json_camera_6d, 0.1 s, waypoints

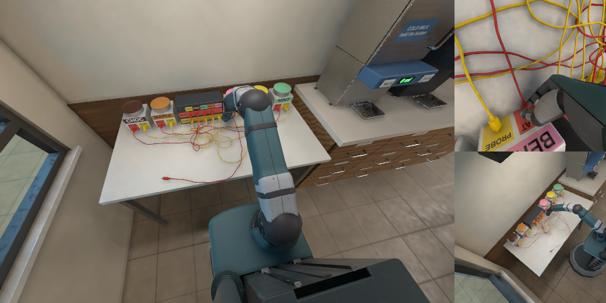R 31 -241 1022, 39 -28 88, -68 56 48, 1, tips 17 36 123, 16 59 126, 6 45 63. Base. Head -12 55. Camera 733, 0 -58 -82
{"arm": {"position": [0.031, -0.241, 1.022], "rotation": [0.623, 0.782, -0.026, -0.681, 0.558, 0.475], "gripper": 0.001, "thumb": [0.017, 0.036, 0.123], "index": [0.016, 0.059, 0.126], "middle": [0.006, 0.045, 0.063]}, "base": [0.000, 0.000, 0.000], "head": [-0.211, 0.959]}

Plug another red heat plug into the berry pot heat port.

{"arm": {"position": [0.030, -0.247, 1.027], "rotation": [0.622, 0.783, -0.016, -0.681, 0.551, 0.482], "gripper": 0.001, "thumb": [0.018, 0.060, 0.114], "index": [0.021, 0.033, 0.114], "middle": [0.006, 0.045, 0.063]}, "base": [0.000, 0.000, 0.000], "head": [-0.208, 0.957]}
